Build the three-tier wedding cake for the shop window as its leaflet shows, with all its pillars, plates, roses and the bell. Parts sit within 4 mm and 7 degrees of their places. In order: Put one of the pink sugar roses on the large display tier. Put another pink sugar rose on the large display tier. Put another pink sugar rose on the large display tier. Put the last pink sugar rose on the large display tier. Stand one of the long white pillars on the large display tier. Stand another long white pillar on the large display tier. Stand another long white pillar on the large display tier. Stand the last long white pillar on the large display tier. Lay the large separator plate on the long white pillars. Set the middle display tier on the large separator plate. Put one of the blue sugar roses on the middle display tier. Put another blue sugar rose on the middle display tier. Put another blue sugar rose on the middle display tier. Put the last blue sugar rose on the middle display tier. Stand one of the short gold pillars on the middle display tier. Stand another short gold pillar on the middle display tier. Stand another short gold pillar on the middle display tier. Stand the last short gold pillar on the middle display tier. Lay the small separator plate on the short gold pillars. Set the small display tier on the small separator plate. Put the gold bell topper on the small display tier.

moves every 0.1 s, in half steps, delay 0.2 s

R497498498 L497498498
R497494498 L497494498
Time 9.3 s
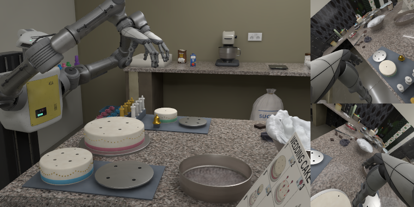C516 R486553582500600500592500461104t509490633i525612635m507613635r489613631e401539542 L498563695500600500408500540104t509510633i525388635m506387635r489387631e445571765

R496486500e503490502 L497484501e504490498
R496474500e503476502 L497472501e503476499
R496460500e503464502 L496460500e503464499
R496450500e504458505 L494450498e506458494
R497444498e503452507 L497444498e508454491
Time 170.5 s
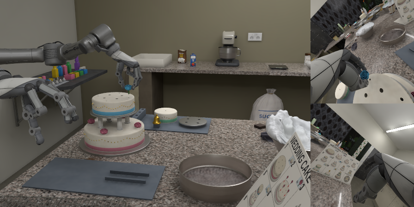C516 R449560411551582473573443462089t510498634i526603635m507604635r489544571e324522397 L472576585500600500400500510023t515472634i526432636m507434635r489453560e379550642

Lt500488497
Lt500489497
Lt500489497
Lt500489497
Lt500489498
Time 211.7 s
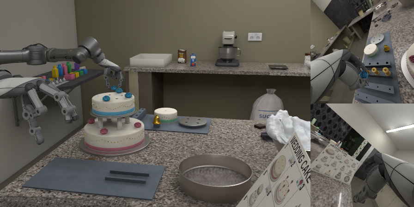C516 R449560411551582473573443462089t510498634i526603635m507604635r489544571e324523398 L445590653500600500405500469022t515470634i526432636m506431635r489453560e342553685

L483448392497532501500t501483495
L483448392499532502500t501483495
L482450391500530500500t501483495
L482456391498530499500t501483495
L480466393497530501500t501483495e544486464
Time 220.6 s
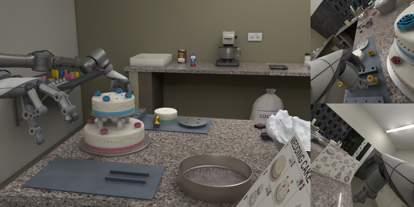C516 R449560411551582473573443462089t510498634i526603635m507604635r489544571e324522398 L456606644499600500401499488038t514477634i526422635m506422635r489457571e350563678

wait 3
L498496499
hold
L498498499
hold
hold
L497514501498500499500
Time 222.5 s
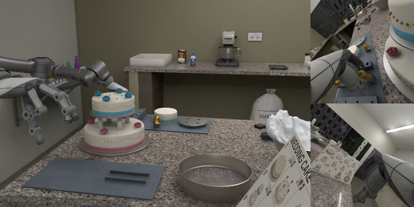C516 R449560411551582473573443462089t510498634i526603635m507604635r489544571e324522398 L457621644500600500401500488038t514477634i526422635m506422635r489457571e349571677

hold
Lt501497500i500503500m500503500
Lt501495500i500505500m500504500
Li500505500
Lt501496500i500505500m500504500
Lt501496500i500505500m500504500
Li500505500m500504500
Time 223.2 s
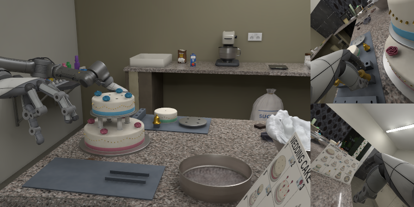C516 R449560411551582473573443462089t510498634i526603635m507604635r489544571e324522398 L457621644500600500401500488028t515472634i526428635m506426635r489457571e349572677

Lt501496500i500505500m500504500
Lt501496500i500505500m500504500
Li500505500m500504500
Lt501496500i500505500m500504500
Lt501496500i500505500m500504500
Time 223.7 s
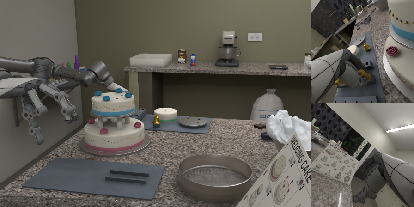C516 R449560411551582473573443462089t510498634i526603635m507604635r489544571e324522398 L457621644500600500401500488016t516466634i526435636m506433635r489457571e349571677

Lt500501500i500501500m500504500
Lm500504500
Lt501494499i499504499m500501500
Lt502486497i499507498m500502499r500500497
Lt501487497
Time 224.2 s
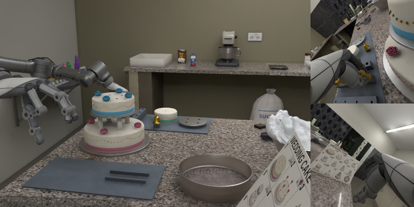C516 R449560411551582473573443462089t510498634i526603635m507604635r489544571e324522398 L457621644500600500401500488013t516467634i526438636m506437635r489457571e349571677

Lt501488496i499507497m500504497r500500497
Lt501488496i498508497r500500497
Lt501487496r500500497
Lt501487496r500500497
Lt501487496r500499497
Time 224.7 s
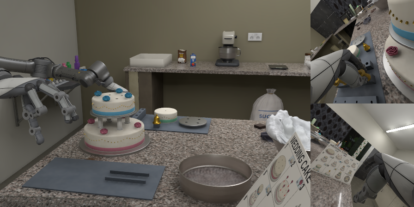C516 R449560411551582473573443462089t510498634i526603635m507604635r489544571e324522398 L457621644500600500401500488010t516464634i526438636m507437634r489457566e349572677

L497492501t501486496i498509497m500505498r500499497
L497482501t501486496r500499497
L499462502t501486496r500499497
L499438502t501486496
L498412499t501485496r500499499e513454501
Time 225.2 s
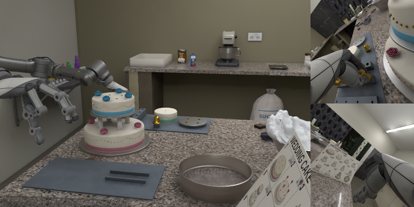C516 R449560411551582473573443462089t510498634i526603635m507604635r489544571e324522398 L456617644500600500401500488010t516464634i526438636m507436634r489455562e349570677

L499388490500502500500t501485495i498510497r500498499e517440499
L501378472500504500500t501484495m500506498
L503378450500506500500t501484494i497511496
L504386434500508500500t501484494
L507388426500510500500t501484495m499507497
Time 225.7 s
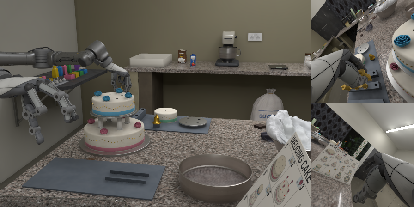C516 R449560411551582473573443462089t510498634i526603635m507604635r489544571e324522398 L457590638500600500400500490010t516463634i526438636m507436635r489453560e353556676

L509390423500510500500t502483495
L508392420499510502500t502483495
L507408414499510502500t502483494m500506497
L509432404500512500500t502483494e546462439
L509466399501514498500t501483494
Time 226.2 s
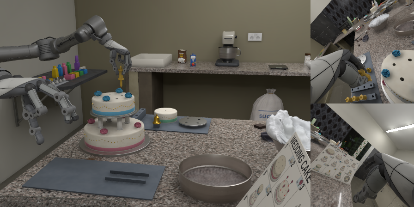C516 R449560411551582473573443462089t510498634i526603635m507604635r489544571e324522398 L460563617500600499400500499010t516464634i525438636m506437635r489453560e365544665

L509496404500512500500t501483495
L508522424498510499500t501483495
L503538450498508499500t501483495
L500540474t501483494m500505498
L498528489t501483494
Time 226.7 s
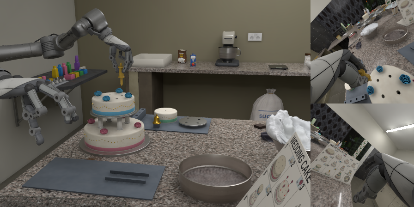C516 R449560410551582474573443462089t510498634i526603635m507604635r489544571e324523398 L463564595500600500400500509010t516464634i525438636m507437635r489453560e373544653

L498516496t501483494
Lt501484494
L497500501t501484495
Lt501484495
Lt501483495
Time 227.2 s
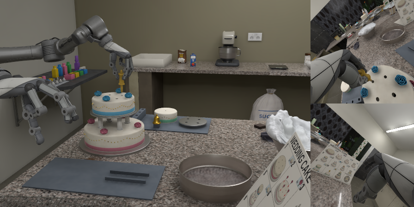C516 R449560411551582474573443462089t510498634i526603635m507604635r489544571e324523398 L463568593500600500400500510010t516464634i525438636m507437635r489453560e374546652

Lt501483495
L498498503t501483494
L497498505t501483494
L497498505t501483494
Lt501484495
Lt501484495
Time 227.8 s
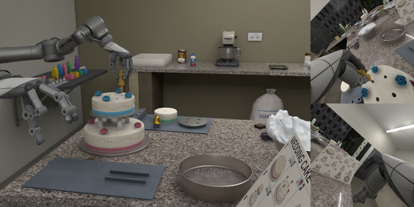C516 R449560411551582474573443462089t510498634i526603635m507604635r489544571e324523398 L463568594500600499400500509010t516464634i525438636m507437635r489453560e374546653

Lt501484495
Re511492502 Lt501484495
L496506502t501484495
L494514501t501484495
L496522502t501484495
L499516502t501484495
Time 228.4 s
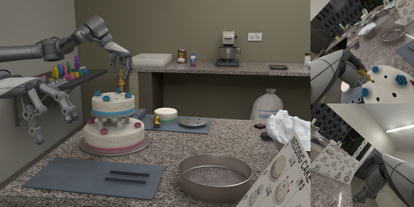C516 R449560411551582473573443462089t510498634i526603635m507604635r489544571e324522398 L463569594500600499400500509010t516464634i525438636m507437635r489453560e373547653

L497514501t501484495
L496510502t501484495
Lt501484495
Lt501484495
Lt500484495
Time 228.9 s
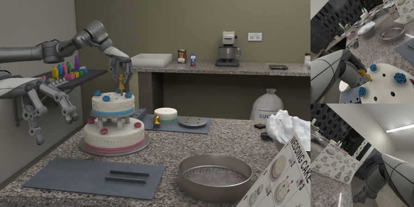C516 R449560411551582474573443462089t510498634i526603635m507604635r489544571e324522398 L463573594500600500400500510010t516464634i525438636m507437635r489453560e373549653

Lt500484495
L497500501t500484495
L497510501t500484495
L496520502t500484495
L498526503t500484495
L498526503t500484495
L496522502t500484495
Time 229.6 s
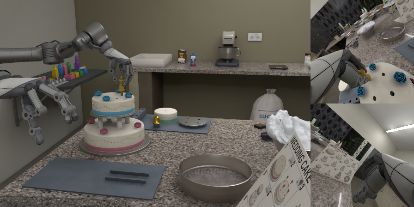C516 R449560411551582474573443462089t510498634i526603635m507604635r489544571e324522398 L463576594500600499400500510010t516464634i525438636m507437635r489453560e373551654

L496518502t500484495
Lt500484495
Lt500483495
L499502502t500483495
Lt500483495i499510496
